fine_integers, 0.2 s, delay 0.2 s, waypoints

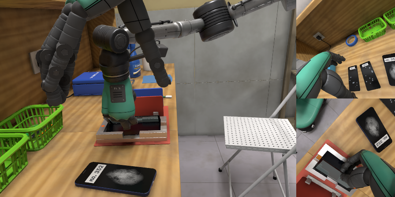R 561 -266 64, -15 -72 -68, 14 66 -74, 0, tips 15 42 124, 24 54 125, 7 53 125, -10 43 56, -22 42 51. L 598 39 241, 0 0 -100, -100 0 0, 96, tips 15 12 123, 21 -106 124, 4 -106 125, -13 -107 122, -28 -104 102. Base. Camera 600 300 312, -14 -93 -34, -98 18 -7
56100,-26583,6357,-2911,-27860,12238,0,1531,4203,12416,2363,5361,12484,653,5330,12523,-1003,4294,5579,-2207,4223,5079,59839,3896,24136,22215,-22210,-8,9600,1506,1199,12309,2110,-10566,12424,400,-10619,12530,-1255,-10691,12154,-2815,-10436,10223,0,0,0

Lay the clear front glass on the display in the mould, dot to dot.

56165,-26376,6215,-2916,-27861,12238,0,1527,4081,12425,2358,5472,12488,636,5436,12526,-1015,4319,5573,-2172,4223,5069,59829,3899,24148,22217,-22213,-3,9600,1505,1199,12309,2111,-10566,12424,400,-10619,12530,-1255,-10691,12154,-2815,-10436,10223,1,11,4
